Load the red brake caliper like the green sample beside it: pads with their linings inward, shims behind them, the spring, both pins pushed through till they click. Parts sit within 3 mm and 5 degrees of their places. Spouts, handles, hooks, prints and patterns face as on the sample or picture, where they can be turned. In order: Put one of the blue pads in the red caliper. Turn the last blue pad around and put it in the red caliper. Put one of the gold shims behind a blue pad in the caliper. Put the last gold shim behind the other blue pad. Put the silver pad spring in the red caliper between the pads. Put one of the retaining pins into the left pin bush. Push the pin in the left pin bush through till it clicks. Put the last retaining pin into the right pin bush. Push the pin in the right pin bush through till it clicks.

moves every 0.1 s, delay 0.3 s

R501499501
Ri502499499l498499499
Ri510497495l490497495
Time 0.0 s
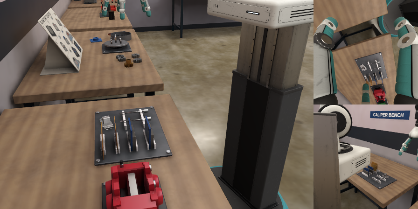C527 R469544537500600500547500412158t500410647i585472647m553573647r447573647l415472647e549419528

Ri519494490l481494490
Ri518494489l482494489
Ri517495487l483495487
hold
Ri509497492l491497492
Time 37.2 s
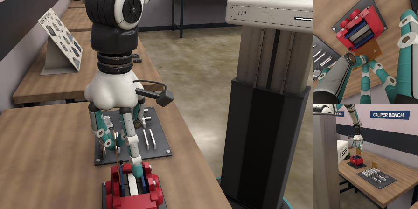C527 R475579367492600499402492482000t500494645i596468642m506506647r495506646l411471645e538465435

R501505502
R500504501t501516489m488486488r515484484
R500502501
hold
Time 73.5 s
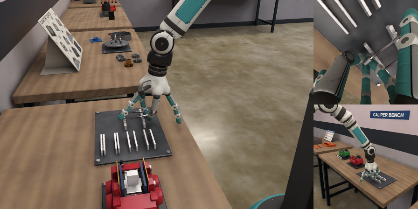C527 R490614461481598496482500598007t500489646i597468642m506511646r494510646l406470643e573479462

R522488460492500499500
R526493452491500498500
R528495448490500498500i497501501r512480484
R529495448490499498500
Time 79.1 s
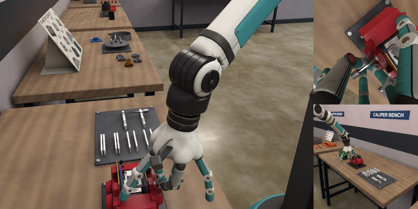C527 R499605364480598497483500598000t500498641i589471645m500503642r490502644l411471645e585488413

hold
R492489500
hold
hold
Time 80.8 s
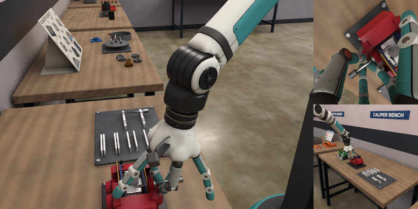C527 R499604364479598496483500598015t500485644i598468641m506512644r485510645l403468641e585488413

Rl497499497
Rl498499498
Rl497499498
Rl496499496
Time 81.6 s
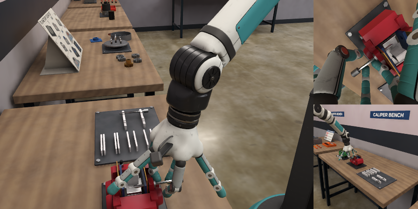C527 R500603364479598496483500598026t500479646i613463629m512517647r488517646l389464630e585486413

R513496506500499499500
R517497505
R516497503
R513498502
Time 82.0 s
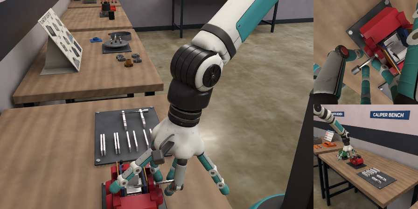C527 R502603366480598496482500598026t500479646i613463629m512517647r488517646l387463629e586482414

R508499501
hold
hold
Rt500501501m499498500
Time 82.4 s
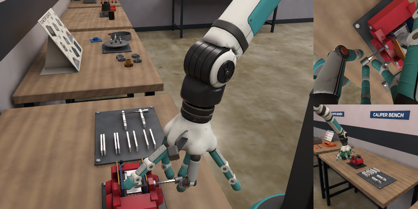C527 R507602366480598496482501598026t500479646i613463629m512517647r488517646l387463629e587478413

Rt500504501m497496500r502497501
Rt500505500m497495499r502497500
Rt500506500m497495500r503496500
Rt500506500m497496500r503495500
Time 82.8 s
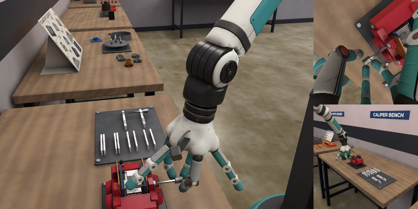C527 R508602366481598496482500598025t500480647i613463629m512516647r488517646l387463629e587478413

Rt500505500m497496500r503496500
Rt500500499m500500499r503495500
Rr504495500
Rt500513493i498501502m493490494r506493495l502501502
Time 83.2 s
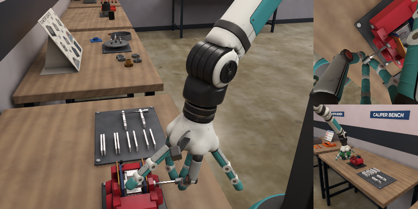C527 R508602366481598496482500598014t500486648i613463629m509512648r491513647l387463629e587478413

Rt500524486i494502505m487482488r510486488l506502505
Rt500530480m484478483r513480482l506502505
Rt500528480i494502505m486478482l506502505
Ri494502505m487477483l506502505
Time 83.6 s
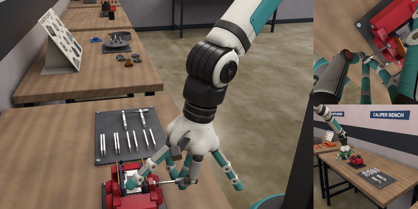C527 R508602366481598496482500598009t500488646i610464631m507511647r493510647l389464631e587478413

Rt500526481i494502505l506502505
Ri494502504l506502504
Ri494502504m487477482r512479483l506502504
R499499500i494502504l506502504
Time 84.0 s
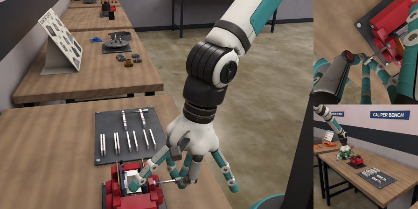C527 R508602366481598496482500598008t500489646i604466637m506511646r494510646l396466637e587478413

R496499500i494502504l506502504
R494498500
R493498500
Ri499500500m489477483l501500500
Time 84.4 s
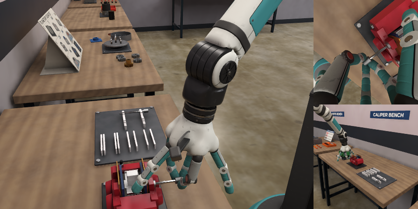C527 R508603366481598496482500598008t500489646i596469642m506511646r493510646l404469642e587479413

R494498500
R494498500500500501500
Ri498501501m490476483l502501501
hold
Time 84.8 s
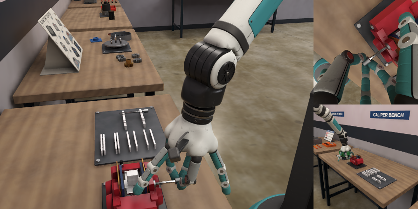C527 R507603366481598496481500598008t500489646i593470644m505511646r493510646l407470644e587480413

hold
R497497501i498501501m491476483l502501501
R499497502
R500497502
R502498502t500521487i499500500m491483488r509484488l501500500
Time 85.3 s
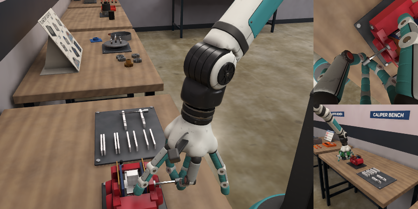C527 R507603366481598497481500598007t500488646i591471644m505511646r493509646l409471644e587480413

Rt500507496i500499500m497493496r503494496l500499500
Rt500500499i501500500m499500500r499500500l499500500
Rt500500499m500501500r499500500
Rt500500499r500501500
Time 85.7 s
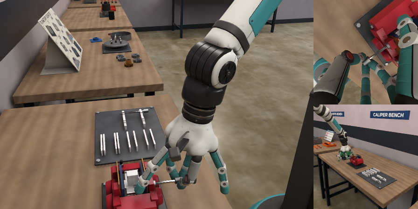C527 R507603366481598496481500598008t500488647i590471645m506510646r493510646l410471645e587478413

Rm500501499r500501499
Rt500498499m501502499r498502499
Rt500496500i507497496m503503500r498503500l493497496
Rt500496500i514495491m504503500l486495491
Rt500498500i515495490m503502500l485495490
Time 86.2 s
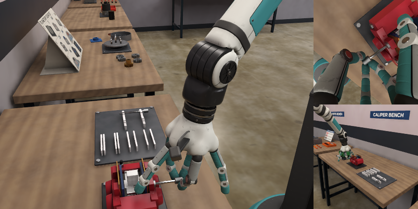C527 R508602366480598496482500598013t500485647i591471645m507513646r492512646l409471645e587478413

R501498501i513495490m502500500r499501500l487496490
R505498502i509497493r499501500l491497493
R509499502i506498495l494498495
R513500502i503499497
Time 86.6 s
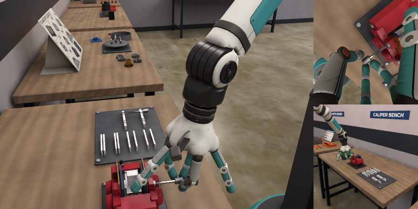C527 R508602366481598496482500598020t500481646i603467638m510515646r490514646l397467638e587478413

R515500502l498499498
R513499500
R510500498
R505500498i501500499
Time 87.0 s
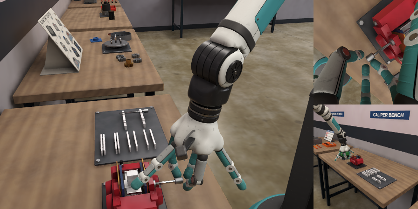C527 R512602367480598496482500598021t500481646i612464630m511515646r489515646l388464630e589474413

hold
hold
R501499501t500503500m498498500r502498500
Rt500504500m498497500r503496500
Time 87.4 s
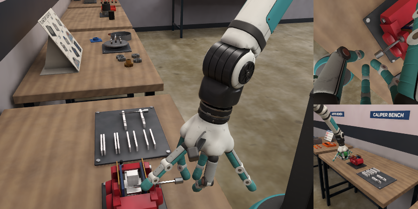C527 R515603366480598496482500598021t500481646i613464629m511515646r489515646l388464630e590473412

Rt500504500m498497500
Rt500504500m497496500r503496500
Rt500504500r503496500
Rt500504500m497496500r503496500
Rt500505500m497496500r503495500
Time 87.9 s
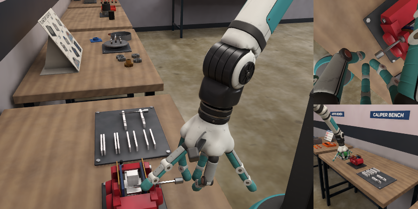C527 R515603366481598496482500598013t500486646i613463629m509512646r492512647l388464630e590473412

Rt500505500m497496500r504495501
Rt500505500m495495501r505494501
Rt500502500m495495502
R499499500t500508495i498501502m493493494r509490495l501500500
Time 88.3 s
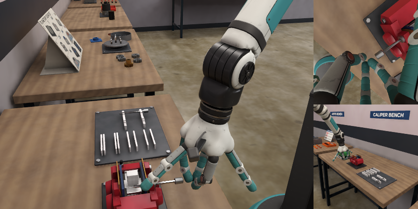C527 R515603366481598496482500598004t500491647i613463629m507508647r493507648l388464630e590473412

R496499500t500518488i495502505m487485486r515482488l503501503
R494500500t500520486i494502505m486484484r517481486l507502506
R493500500t500513492i494502505m490490490r513487491l509503507
R493499499t500506496i494502505m494496495r508494495
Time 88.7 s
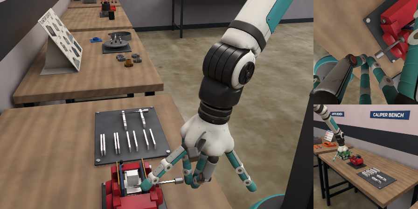C527 R514603366481598496482500598000t500494646i612464630m506505649r494504650l390464631e589474412

R491498499t500502499i494502505m497499498r506497498l506502505
R489498498t500502499i494502504m499498498
R488498498i497500502r507498497l501500500
R489498499t500503498m503497499r508499498l497499498
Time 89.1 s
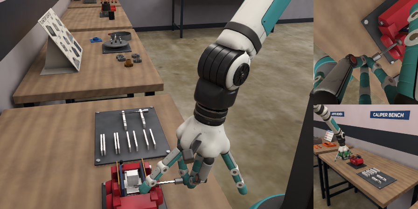C527 R513603366481598497482500598000t500494646i605466636m504506647r493503650l399467639e589476412

R491498499i499500500m506497500r509500498
Ri501500499l498500498
Rt500503498i501500499m507496500r509501498l496499497
R496498501r508501498l497499498
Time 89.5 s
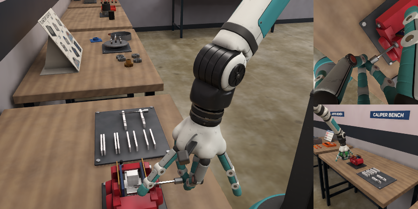C527 R510603365481598497482500598001t500493647i601467639m498507645r489499650l398467639e588478412

Rm508496500l500500499
R494498500l499500499
R491498499r507501499l500500499
R487498499l502501501
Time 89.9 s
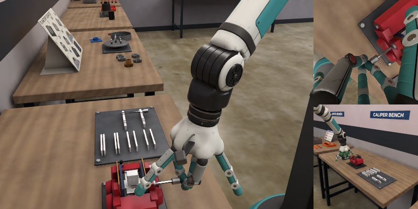C527 R510603365481598497482500598001t500494646i601467638m498507645r489500649l395466636e588478412

R485498499m509496501l503501502
R485498498
R485498498r507500499
R485498499
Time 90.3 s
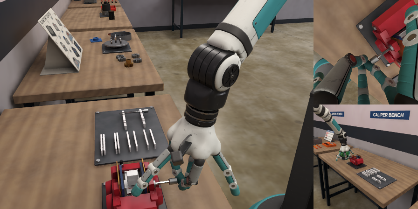C527 R507603365481598497482500598001t500494646i601467638m498507644r488500650l397467637e587481412

R487498499m510496501r506500498
R488498499t500503499
R490498499
R491498500m510497501r505501498
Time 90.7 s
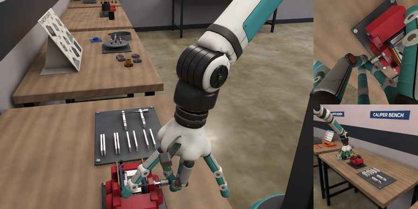C527 R503603364481598497482500598001t500494646i601467638m498507644r488500650l398467638e586485413

hold
hold
Rm512497502
Rr505501499
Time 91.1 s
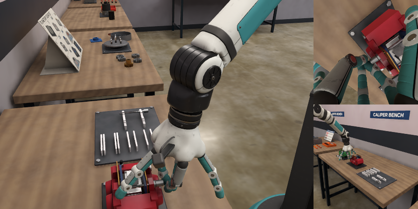C527 R501603363481598497482500598001t500494646i601467638m497507643r487500649l398467638e585488413

R497498501m513497503
R502497502
R509494503
R515488504
R518479505t500501499i501500499m508498501l499499500
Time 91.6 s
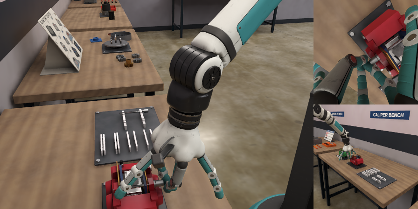C527 R501603363481598497482500598001t500495646i601467638m498507643r487500648l398467638e585487413

R517470506t500495500i505498496m507503501r499505501l495498496
R510470516t500489501i510497493m509508501r494512500l491497493
R501481534499500500500t500487501i509497493m507509501r489512499l491497492
R494492550498500500500i507498494m503507500r495510498
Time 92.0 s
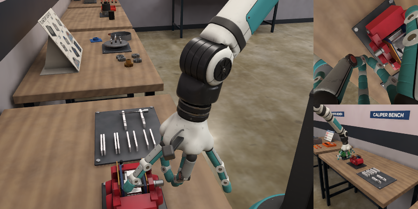C527 R506597365480598496482500598002t500495646i602467638m509506646r489502649l397466637e588473414

R490499558498500500500t500496500i503499497m500504500r500506499
R488501561498500500500t500499500m498501500r503503499l497499497
R489503561498500500500m498500500r503501500l497499497
R489503561498500500500m498500500l496499496
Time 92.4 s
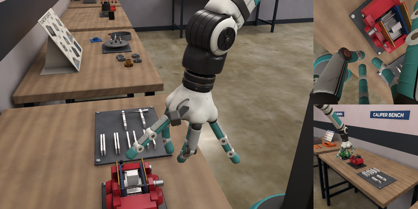C527 R506590380480598494481502598025t500482647i612464630m516514647r482513647l390464632e588463423

R490505561498500500500m498500500r502500500
R489506561498501501500m498500500r502500500
R489509560498501501500
R490512560498500501500
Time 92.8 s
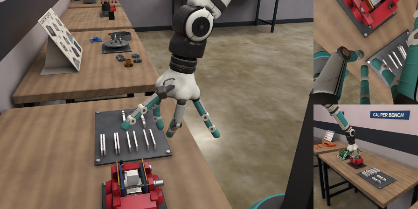C527 R501592406480598491481505598024t500481647i612463629m514515647r486515647l389464631e584460437

R490513559498500501500m499500500r501500500
R490514559498500501500
R489514559498500500500
R490516558498500500500r501499500
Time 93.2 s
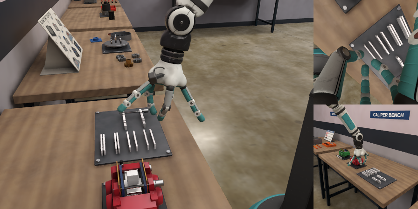C527 R496597432478597488482508598023t500481647i613463629m512515647r487515647l389464631e579463451

R490517558498500501500
R491517553r501500500
R493517546499501501500
R495515534499500501500
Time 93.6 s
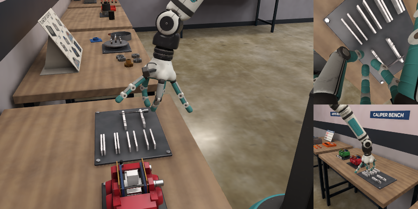C527 R491604457479596484482512598022t500481647i613463629m512515647r488515647l389464631e575471466

R497510522499500501500
R499505511
R501501504
hold
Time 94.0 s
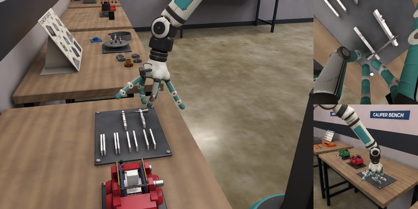C527 R488611474478596482482514597022t500481647i613463629m512515647r489515647l389464631e574478473

hold
hold
hold
hold
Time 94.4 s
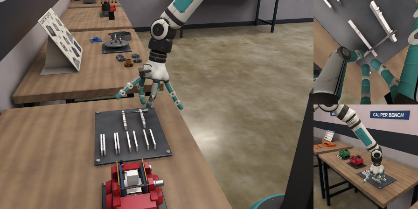C527 R488612477477596482482514597022t500481647i613463629m512515647r489515647l389464631e574480475

hold
R501498499
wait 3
R501503500
R501508499
R500511499
R498510498
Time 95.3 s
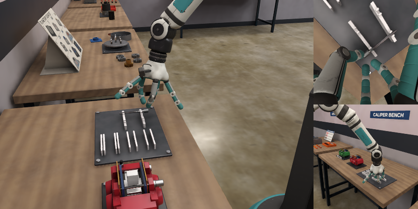C527 R488612476477596482482514597022t500481647i613463629m512515647r489515647l389464631e574481475

R499510498
R499507498
R500504499
hold
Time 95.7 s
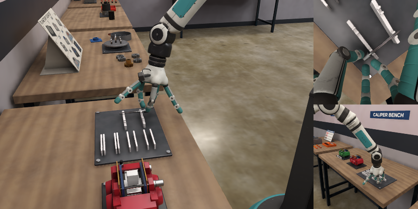C527 R487617476477596482482514597022t500481647i613463629m512515647r489515647l389464631e573485475

hold
Rt500502500m502501502r501498500l498499498
Rt500505500m500498502r503495500
Rt500505500
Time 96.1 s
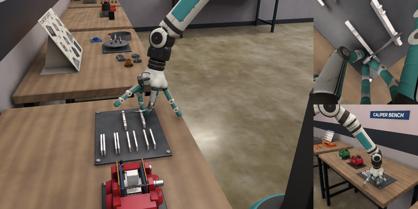C527 R487619475477596482482514597020t500481647i613463629m509514645r489515647l389464631e572487475

Rt500505500m499497501r504495500
Rt500501500m498495500r504495500
R501498500t500506496i500500501m498495497r504495496
Rt500517490i496501504m492488491r509487490l501501501
Rt500521486i494502505m490485488r511485487l505502504
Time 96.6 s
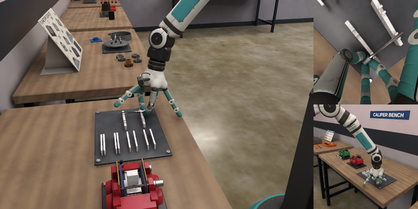C527 R487619475477596482482514597013t500485647i613463629m508512647r491511648l389464631e572487475

Rt500520487i492503507r510486489l507502506
Ri493502506l506502505
Ri496501503l504501503
Ri497501502l503501502
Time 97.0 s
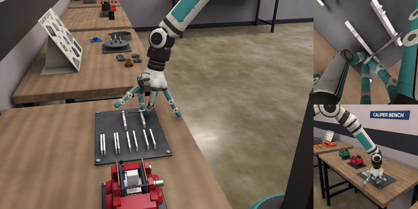C527 R486619475477596482482514597008t500487646i607465634m506510646r493509646l394466635e572487475

hold
R501498500i498501501l502500501
R501493500i497501502l503501502
R502486500i496501502m492486490l504501502
R503478497499500500500
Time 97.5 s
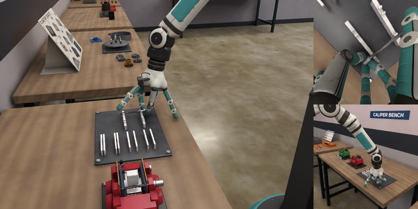C527 R486619475477596482482514597008t500487646i599468640m506510646r493509646l400467640e572487475

R505473492i497501502r509486490l503501502
R509475481498500500500i496501502l504502502
R515481469497500499500
R520489457496500499500
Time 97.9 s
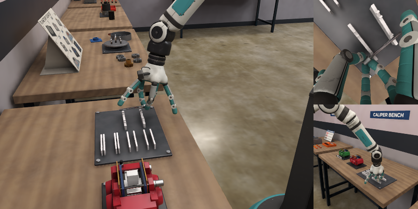C527 R487611474477596481482515597008t500487646i595469642m506510646r493509646l404469642e574479474

R523493449496500500500i498501501l503501501
R525496446495500500500
R525495446495500499500
R525495447495500499500
